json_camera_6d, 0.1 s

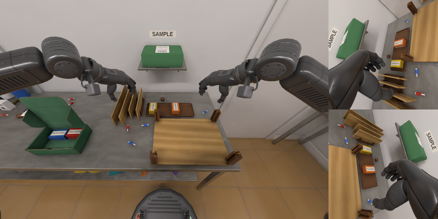R 195 -56 459, 12 51 85, -76 -50 41, 61, tips 14 9 124, 21 85 125, 4 85 125, -13 86 121, -27 88 109. L -172 -61 464, -11 51 85, -78 48 -40, 61, tips 15 -9 124, 21 -85 125, 4 -85 125, -13 -85 122, -27 -88 110. Base. Head 1 44. Camera 585, 0 -69 -72
{"right": {"position": [0.195, -0.056, 0.459], "rotation": [-0.639, 0.694, -0.331, -0.760, -0.505, 0.409], "gripper": 0.061, "thumb": [0.014, 0.009, 0.124], "index": [0.021, 0.085, 0.125], "middle": [0.004, 0.085, 0.125], "ring": [-0.013, 0.086, 0.121], "little": [-0.027, 0.088, 0.109]}, "left": {"position": [-0.172, -0.061, 0.464], "rotation": [0.613, 0.710, -0.348, -0.782, 0.481, -0.396], "gripper": 0.061, "thumb": [0.015, -0.009, 0.124], "index": [0.021, -0.085, 0.125], "middle": [0.004, -0.085, 0.125], "ring": [-0.013, -0.085, 0.122], "little": [-0.027, -0.088, 0.110]}, "base": [0.000, 0.000, 0.000], "head": [0.015, 0.764]}

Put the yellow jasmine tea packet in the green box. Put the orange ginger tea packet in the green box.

{"right": {"position": [0.181, -0.057, 0.483], "rotation": [-0.559, 0.744, -0.365, -0.824, -0.450, 0.345], "gripper": 0.062, "thumb": [0.015, 0.008, 0.124], "index": [0.021, 0.085, 0.125], "middle": [0.004, 0.085, 0.126], "ring": [-0.013, 0.085, 0.121], "little": [-0.027, 0.087, 0.109]}, "left": {"position": [-0.160, -0.062, 0.489], "rotation": [0.531, 0.758, -0.379, -0.843, 0.425, -0.331], "gripper": 0.061, "thumb": [0.015, -0.009, 0.124], "index": [0.021, -0.085, 0.125], "middle": [0.004, -0.085, 0.125], "ring": [-0.013, -0.085, 0.122], "little": [-0.027, -0.088, 0.110]}, "base": [0.000, 0.000, 0.000], "head": [0.015, 0.764]}
